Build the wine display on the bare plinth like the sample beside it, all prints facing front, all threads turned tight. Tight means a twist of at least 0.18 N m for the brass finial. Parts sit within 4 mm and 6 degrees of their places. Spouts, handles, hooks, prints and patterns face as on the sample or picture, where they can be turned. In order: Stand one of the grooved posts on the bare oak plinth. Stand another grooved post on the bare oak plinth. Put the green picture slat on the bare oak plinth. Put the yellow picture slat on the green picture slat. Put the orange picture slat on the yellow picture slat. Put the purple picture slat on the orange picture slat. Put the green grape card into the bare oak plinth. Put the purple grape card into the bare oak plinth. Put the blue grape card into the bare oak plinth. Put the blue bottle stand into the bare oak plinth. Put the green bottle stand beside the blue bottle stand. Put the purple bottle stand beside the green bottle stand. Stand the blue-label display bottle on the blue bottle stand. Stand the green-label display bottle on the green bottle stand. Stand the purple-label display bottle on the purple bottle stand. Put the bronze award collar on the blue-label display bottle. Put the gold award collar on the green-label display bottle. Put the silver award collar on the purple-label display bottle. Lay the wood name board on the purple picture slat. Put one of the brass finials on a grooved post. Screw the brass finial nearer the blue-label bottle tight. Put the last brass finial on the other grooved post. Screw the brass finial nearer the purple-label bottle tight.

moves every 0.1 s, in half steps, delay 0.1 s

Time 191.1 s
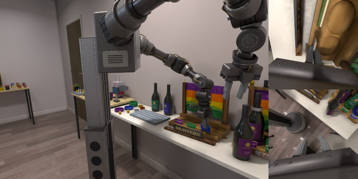C511 R590540397500594534600500499040e540450343 L614618501513599504577488563004e581516544

L497514500
L497510500
L497506500
L497504500
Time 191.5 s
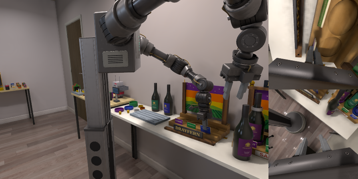C511 R590540397500594534600500499040e540450343 L614620500513599504577488563004e580518543

L497504500
L497504500500500503500
L501506501496500510500
L503506500495500517500
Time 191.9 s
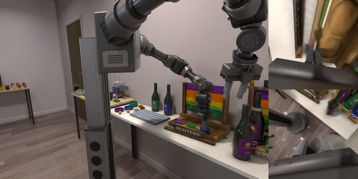C511 R590540397500594534600500499040e540450343 L613622501510600503577491563004e580518542

L504508501495500517500
L503508500497500511500
L500508500500500503500
L497506497504500496500
